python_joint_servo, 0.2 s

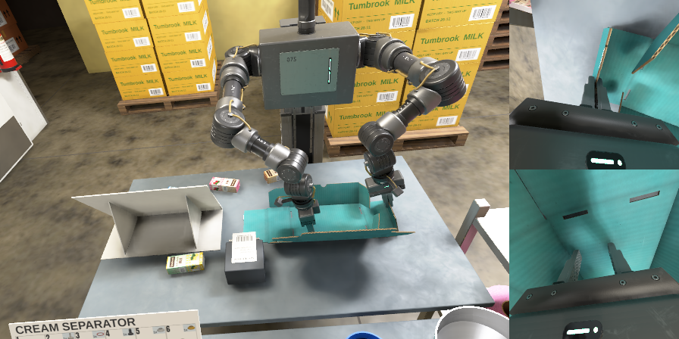R joints 82 8 -108 76 -59 2 68, 551 -36 796, 0 21 -98, -100 0 0, 49. L joints 97 15 -123 96 -74 1 -11, 513 231 855, 0 29 -96, -1 -96 -29, 2. Torso joints 732. Base. Camera 1298 -145 1685, -77 -7 -63, -1 100 -9
right.servo_j([1.437, 0.148, -1.885, 1.326, -1.022, 0.028, 1.190])
right.gripper.move(0.049)
left.servo_j([1.701, 0.268, -2.155, 1.684, -1.299, 0.013, -0.192])
left.gripper.move(0.002)
torso.move(0.732)
base.move(0.000, 0.000, 0.000)

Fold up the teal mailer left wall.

right.servo_j([1.423, 0.145, -1.891, 1.316, -1.009, 0.023, 1.182])
right.gripper.move(0.050)
left.servo_j([1.786, 0.171, -2.242, 1.691, -1.274, 0.103, -0.128])
left.gripper.move(0.000)
torso.move(0.730)
